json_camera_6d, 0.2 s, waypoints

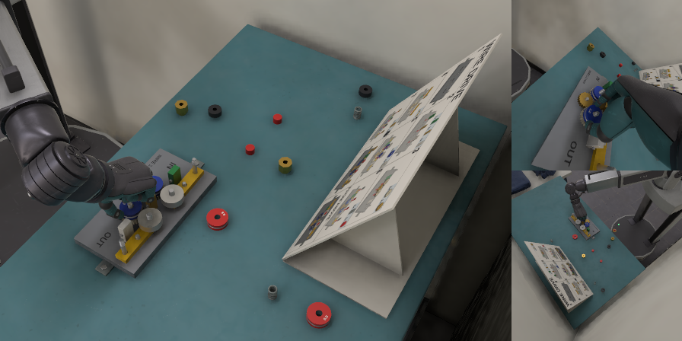R -215 56 1043, -1 64 77, 60 -61 51, 13, tips 15 24 122, 15 70 123, 7 32 69, -8 29 64, -17 31 56. Base. Camera 890, 1 -63 -77
{"arm": {"position": [-0.215, 0.056, 1.043], "rotation": [-0.799, -0.467, 0.379, 0.602, -0.614, 0.511], "gripper": 0.013, "thumb": [0.015, 0.024, 0.122], "index": [0.015, 0.070, 0.123], "middle": [0.007, 0.032, 0.069], "ring": [-0.008, 0.029, 0.064], "little": [-0.017, 0.031, 0.056]}, "base": [0.000, 0.000, 0.000]}

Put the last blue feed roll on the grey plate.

{"arm": {"position": [-0.215, 0.058, 1.044], "rotation": [-0.799, -0.472, 0.373, 0.602, -0.617, 0.508], "gripper": 0.000, "thumb": [0.015, 0.037, 0.118], "index": [0.017, 0.055, 0.121], "middle": [0.007, 0.033, 0.069], "ring": [-0.008, 0.029, 0.063], "little": [-0.017, 0.031, 0.057]}, "base": [0.000, 0.001, 0.000]}
